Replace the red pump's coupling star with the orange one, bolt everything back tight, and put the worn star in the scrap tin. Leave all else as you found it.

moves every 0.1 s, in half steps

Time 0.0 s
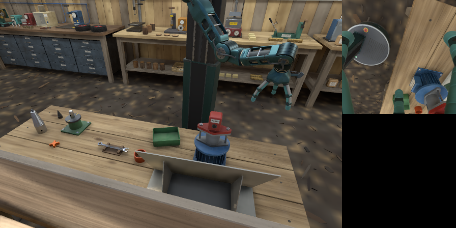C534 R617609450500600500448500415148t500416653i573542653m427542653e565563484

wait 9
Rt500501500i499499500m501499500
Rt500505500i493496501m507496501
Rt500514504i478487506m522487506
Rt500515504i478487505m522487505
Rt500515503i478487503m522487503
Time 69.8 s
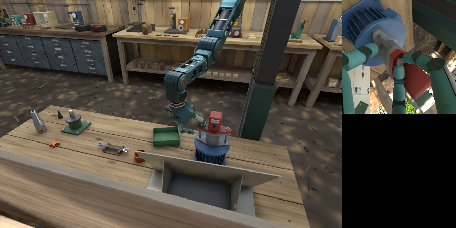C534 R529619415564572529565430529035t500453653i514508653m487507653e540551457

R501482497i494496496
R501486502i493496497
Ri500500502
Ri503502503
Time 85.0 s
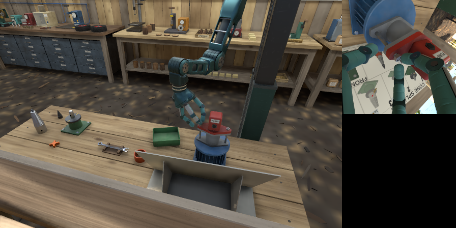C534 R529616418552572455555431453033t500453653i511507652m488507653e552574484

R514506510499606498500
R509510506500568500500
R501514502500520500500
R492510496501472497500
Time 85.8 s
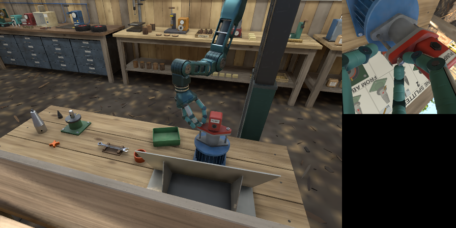C534 R529618418553572455554430453035t500453653i514508653m487507652e552574484

R494500492500424500500i495497498m504497497
R498500489501424502500i494496497
R498500489499424503500i492495497m504497499
R499498491498424501500
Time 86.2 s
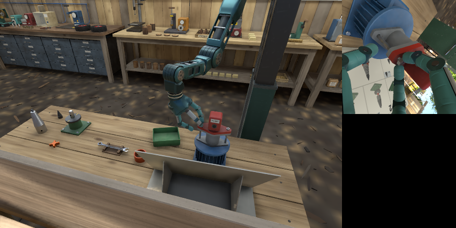C534 R528618417568572486570430485035t500453653i514508653m488507652e543564471

R501500490500424500500
R502500489500424500500i498499498m501500500
R503498491498430501500
R504492495499456503500i498499497m502499499
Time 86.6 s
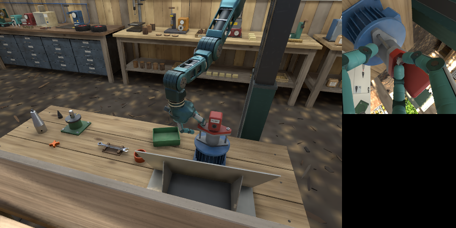C534 R528618416564571528565430529035t500453653i513508653m487508653e540551458

R502484499i496498497m503498499
R501486502500498500500i496498497m504498498
Ri499499501m501499500
Ri501501502m499501500
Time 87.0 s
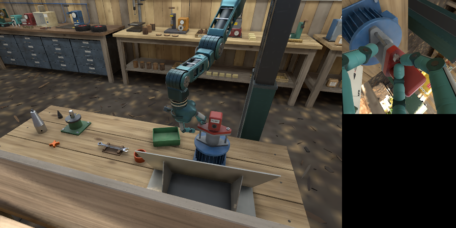C534 R529616416561572533563430534030t500453653i510506650m490506652e541551457

Ri502501502m498501501
hold
hold
R497500507500548500500
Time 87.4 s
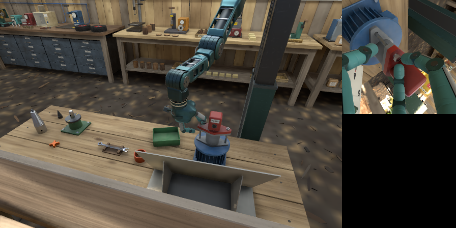C534 R529616415561572533563430534032t500453653i511507652m488507652e541551457

R496500512500596500500
R497502521500614500500
R502500521500614500500
R507500517500616500500
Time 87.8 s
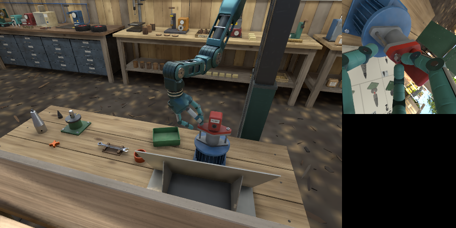C534 R528616417566572481570431480032t500453653i511507652m488507653e545567474

R512500514499616498500
R513504513501614497500
R514508510501606497500
R508510504500566500500
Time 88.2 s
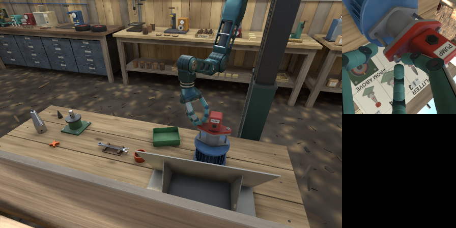C534 R530616418536572441538431439032t500453653i511507652m488507653e560579492

R500512500500520500500
R492510496501472497500
R489506495501438497500i501500501
R488504493500424500500m502499499
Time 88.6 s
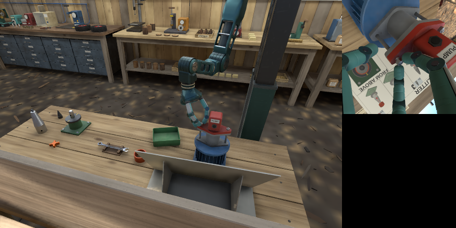C534 R530618418538572442539430440035t500453653i513508653m486508653e558577489

R490502492501424502500i499499500m504498498
R493500490501424502500i497498499m505497497
R495498489500424500500i495497498m505497497
R496498491500424500500i493496496
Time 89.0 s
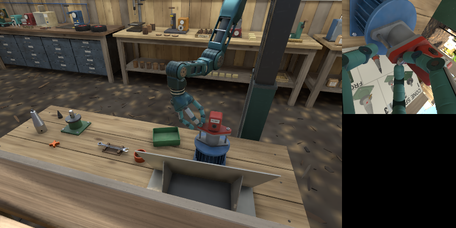C534 R529618417564572472565430470035t500453653i514508654m488507652e547569477

R498500489498424501500
R498500489499424503500
R499498488499424503500i498499499m499500501
R502500489500424500500i496498498
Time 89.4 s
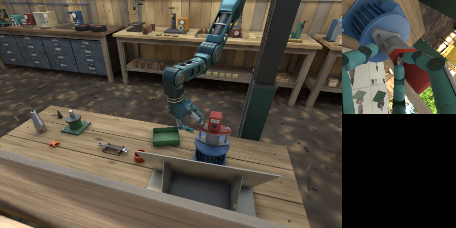C534 R529618416569572511571430511035t500453653i514508653m488507652e541558464

R503498491500430500500i494497497m499501502
R501490494500456500500i492496496
R500484500498492501500i491495495m501499500
R498488508498546501500i491495495
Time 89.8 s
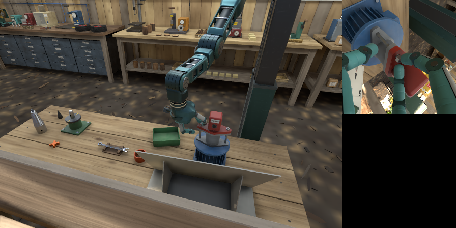C534 R529616415562572532564430533032t500453653i509505651m487508654e540550457

R497498517500592500500i497498499m501499499
R499500520502612499500i503502502
R502500521502616499500i506504504
R507500517500616500500i508504504
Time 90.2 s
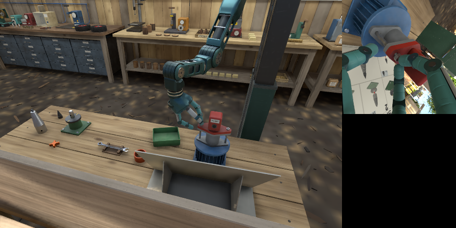C534 R528616417567572481570431480030t500453653i508505651m488507653e545567474

R512502514499616498500i504502502
R513504513501616497500
R515506512501606497500
R509510506501566497500
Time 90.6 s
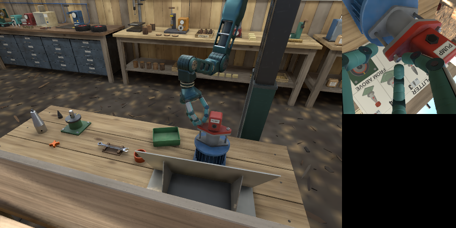C534 R530616418531572438532431436033t500453653i512507653m488507653e560578491

R501514502500520500500
R492510496500472500500
R489506495502440499500m501500499
R487502492502426499500m503498498
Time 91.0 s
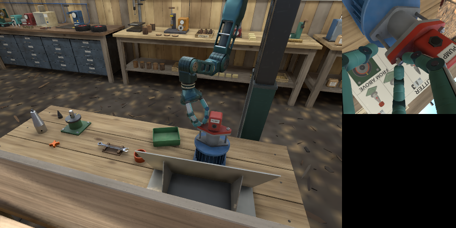C534 R530618418533572439535430437035t500453653i513507653m486508653e558577490

R490502492500422500500i498499499m504498497
R493500490500424500500i496498498m504498497
R496500491500424500500i494496497
R496498491501424502500i491495495m504498499
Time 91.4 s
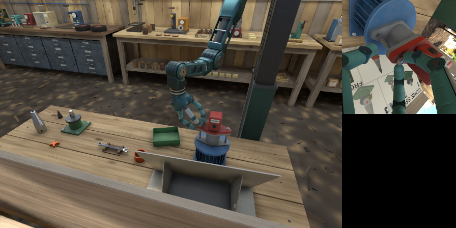C534 R529618417562571467563430466035t500453653i514508654m488507651e547569478

R496500491499424503500i490494494m503498500
R498500489498424501500
R499500488500424500500i499499500m500500501
R501500487500424500500i498499501m501499500
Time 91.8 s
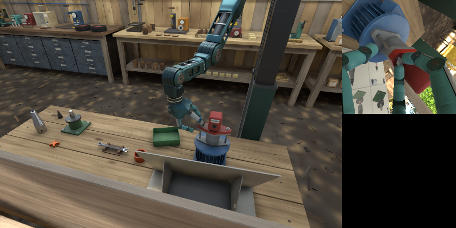C534 R528618416569571511571430511035t500453653i513507652m487508653e541557464

R504498488498430501500m502499499
R503492493499456503500i496497499m503498498
R502486499i493496497
R501488502i491495494m503498498
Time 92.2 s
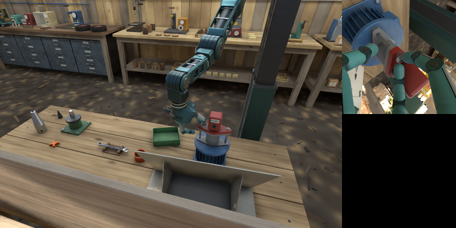C534 R529616415561572533564431534032t500453653i512507653m489506652e541550456

R501496504i495497495m500500499
Ri501501500m499501501
R500500500i505503503
R500500500502508499500i505503503m498501501
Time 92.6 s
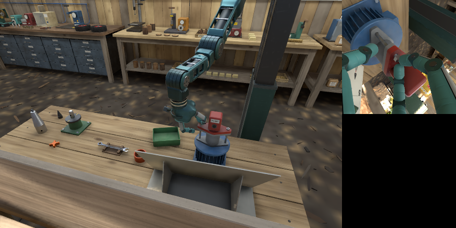C534 R529616415561572533564431534030t500453653i509505651m489507652e541551457

R499500506500548500500
R496500512500590500500
R497500521499610498500
R500498522499614498500
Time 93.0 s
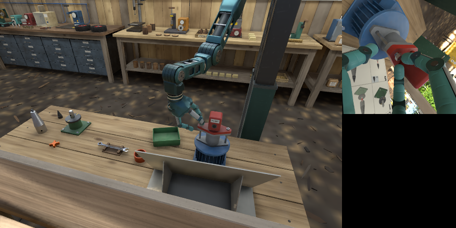C534 R528616416569572496572431496033t500453653i512507652m488507652e543563469

R507500517500616500500
R511502512502614499500
R514504510501614497500
R516506509499606498500
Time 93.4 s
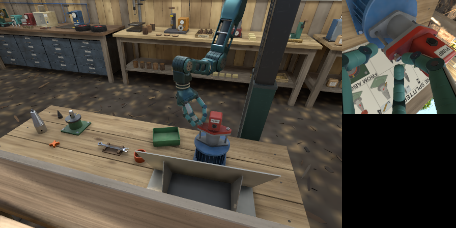C534 R529616418542572445544431443033t500453653i512507652m488507652e556576488

R509510506500566500500
R499512503500520500500
R492510496501472497500
R488506493501440497500m501500501
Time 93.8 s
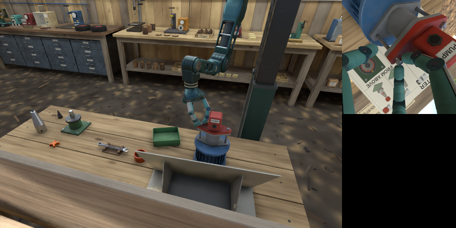C534 R530618419530572437531430435035t500453653i513507653m486508653e560579492

R489502491500426500500m503498501
R489500491501422502500i498499500m504498500
R492500491501424502500i496498499m504497499
R493500490500424500500i493496498m504498498
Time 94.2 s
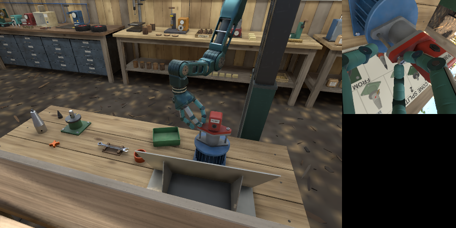C534 R529618417559572463561430461035t500453653i515509654m488507654e549572481

R496500491500424500500i490494496m503498497
R498500489498424501500i488493494m503499496
R498500489498424501500i487492492m501499497
R499500488499424503500m502499496
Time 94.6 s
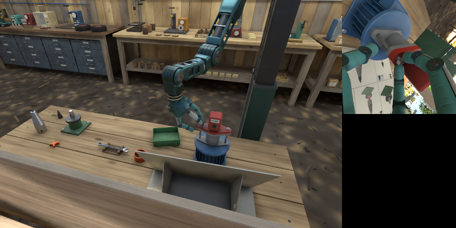C534 R529618416570571496571430496035t500453653i514508654m488507652e542561467

R500500486499424503500
R500498486498430501500
R501490490500458500500
R501486494500492500500
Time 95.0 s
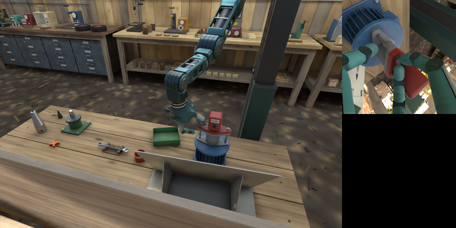C534 R528617415562571533563430533030t500453653i508505650m488507649e540549456

R501490504498546501500i505503503m500500503
R499496513498592501500i510506505
R500500522500614500500i512507506
R503500522502618499500i507504503
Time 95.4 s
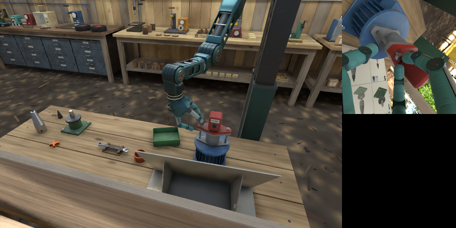C534 R528616416569572496572431496035t500453653i515509654m488507652e543562469

R508500519501616497500i499499499
R510502515499616498500i496498498
R513504513502616499500
R515506512501608497500
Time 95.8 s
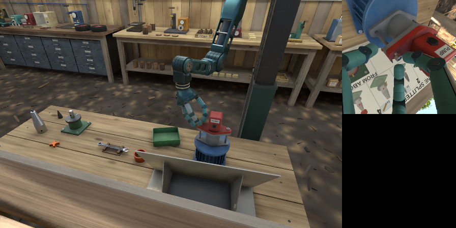C534 R529616418542572445544431443034t500453653i514508653m488507652e556576488

R510510508499568498500
R502512503499520498500
R492510496502472499500
R490506492502438499500
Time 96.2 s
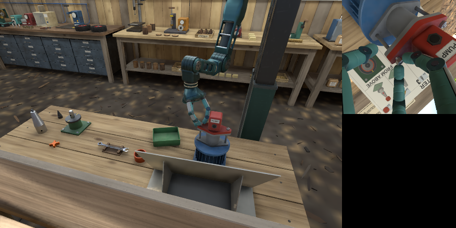C534 R530618419526572435527430434034t500453653i513507653m487507653e560579492

R489502491500424500500i498499500
R490500492500424500500i496498499
R493500493500424500500i494496497m502499499
R494500492501424502500i491495495m503499499
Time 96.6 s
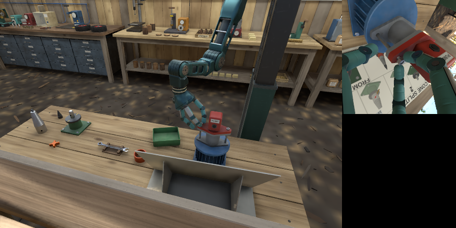C534 R529618417556571459557430457036t500453653i515509654m487507653e549572481

R495500489499424503500i489493494
R494500487498424501500i488493493m503498499
R497500488500424500500i487493493
R500500486501424502500
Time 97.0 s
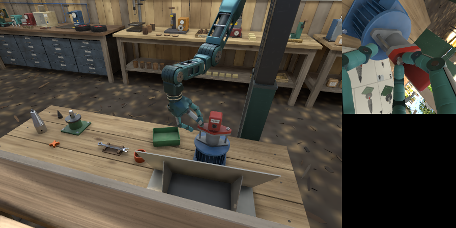C534 R528618416570571501571430500034t500453653i513507653m488507653e542561467

R503500486499424503500i486492493
R504500488498430501500i486492492m504498498
R504494492500456500500
R505490497
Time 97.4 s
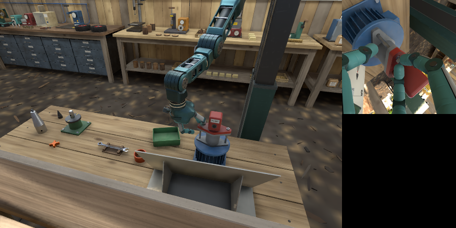C534 R528617415562571533563430533030t500453653i509505651m489507652e540549456

R503490498i504503503m499501501
Ri511506506
Ri511506506m498501501
Ri503502501
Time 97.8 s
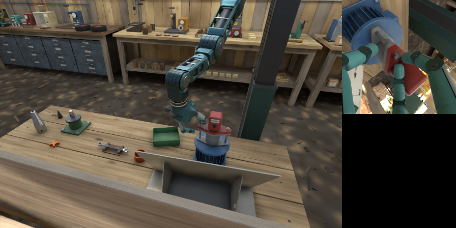C534 R529616415561572533563430534033t500453653i512507653m488507653e540550456

Rt500503499i512507498m496502492
R501492502503508508500t500508492i517510487m493504484
R501486502507518517500t500511487i513507483
R504490502509534535500t500512486
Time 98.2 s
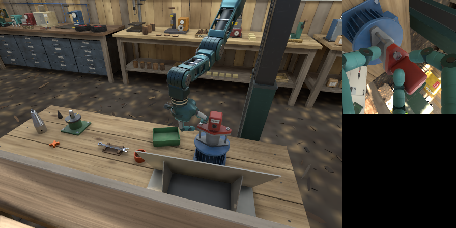C534 R528614415559575531570434528041t500461646i526515643m484509639e543553457

R507498503510550551500t500511491i498499493
R511504505505558562500i492496498
R514504507497560567500t500505499i495497500
R517502511484556570500t500506499i496498500
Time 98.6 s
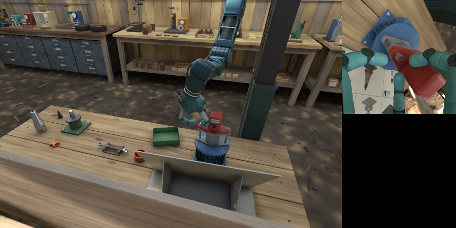C534 R529615415536592516593464497034t500472637i523513636m481511637e556566465

R515500512478548568500t500500499i495497499m502499499
R508500509484528544500t500502497i490494495m507496495
Rt500501500i499500500m500500499
R499502498501502502500t500506498i496498497m504498497
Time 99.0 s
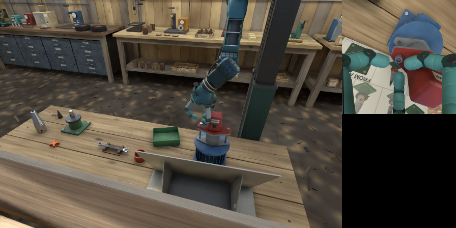C534 R531615417499600499596500471024t500475635i515509634m485509634e566573474

Rt500501502i504502503m496502503
Rt500501501m497502502
hold
R501504502
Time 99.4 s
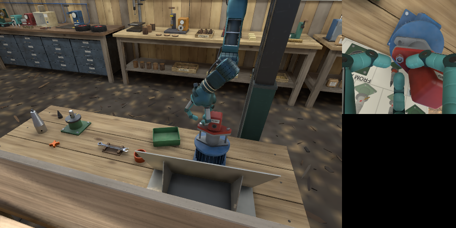C534 R530615416500600499596500471026t500478636i518510636m482510636e566573473

R500512500
R500516500
R499516498
R499512498
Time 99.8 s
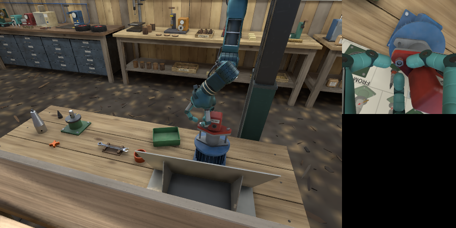C534 R531618416500600500596500471027t500478636i519511637m481511636e566573474

R500510500
R501512502
R501512502
hold
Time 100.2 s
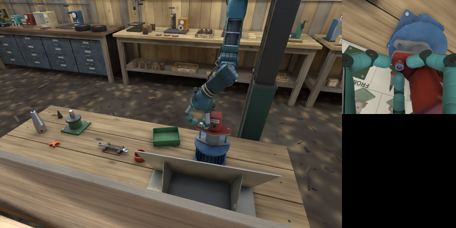C534 R531621416500600499596500471027t500478636i519511637m481511636e566573474

hold
hold
Rt500506500i495497499m504498500
hold
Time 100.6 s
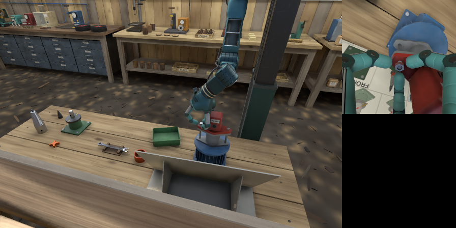C534 R531621416500600499596500471023t500481636i517510636m483510636e566573474

Ri495497500m504498500
Rt500504500i496498500m504498500
Rt500504500i496498500m504498500
Ri499500500m504498500
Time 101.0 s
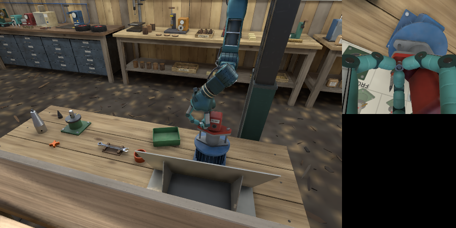C534 R531621416500600499596500471013t500486637i513507637m487507636e566573474

Rt500499500m504498500
Rt500501499i497498498m502499499
Rt500505496i492495494m506496494
Rt500506496i491495494m507496494
Rt500506496i491494494m507496494
R500500500i491494494m508496495
hold
Rt500506497
hold
R500498500
R500494500
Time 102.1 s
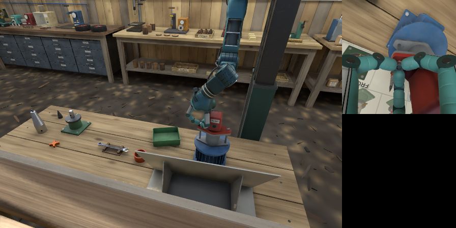C534 R531621416500600499596500471010t500487636i512507636m489506636e567573474

R500492500
R500488500t500506496i490494492m509495493
R500486500t500507495i489493491m510494492
R498482501t500508494i488492490m511493491
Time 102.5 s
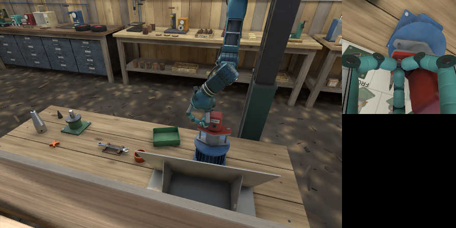C534 R531619416500600500596500471009t500487636i511507637m489506636e567573474

R498478501t500509493i487492489m512493490
R500480500t500508496i490494493m509495494
R501488502t500506497m509495494
Rt500501504i499500504m501500504
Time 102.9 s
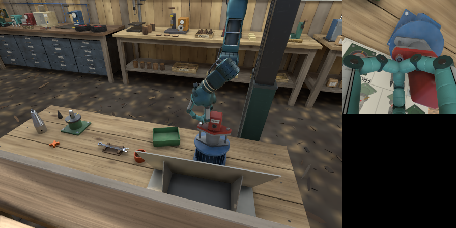C534 R531615417500600499596500471000t500492634i506504634m493504633e566573473

R500500500t500502503i498499503m501499503
Rt500503502m502499502
Rt500503498i497498498m503498498
Rt500503497i496498497m504498497
Rt500504497i495497497
R495498503493508486500t500501499i498499499m501499499
